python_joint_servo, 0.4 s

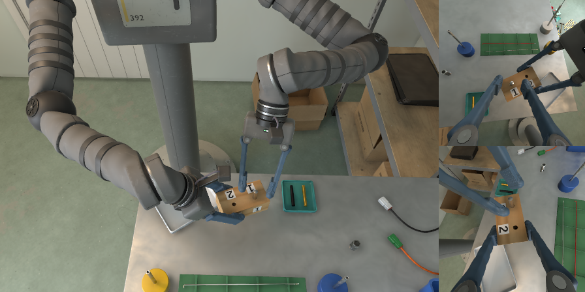R joints 67 1 -60 65 -125 97 -82, 564 164 101, -16 58 -80, 96 27 1, 59. L joints 55 54 -49 125 -156 104 9, 551 222 155, 53 -16 -83, -29 -96 0, 44. Camera 886 121 819, -56 3 -83, 6 100 0
right.servo_j([1.169, 0.025, -1.043, 1.126, -2.182, 1.695, -1.428])
right.gripper.move(0.059)
left.servo_j([0.967, 0.945, -0.851, 2.184, -2.715, 1.808, 0.156])
left.gripper.move(0.044)

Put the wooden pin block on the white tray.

right.servo_j([1.144, 0.137, -1.050, 1.226, -2.134, 1.742, -1.504])
right.gripper.move(0.045)
left.servo_j([1.137, 1.007, -0.878, 2.288, -2.726, 2.017, 0.284])
left.gripper.move(0.063)
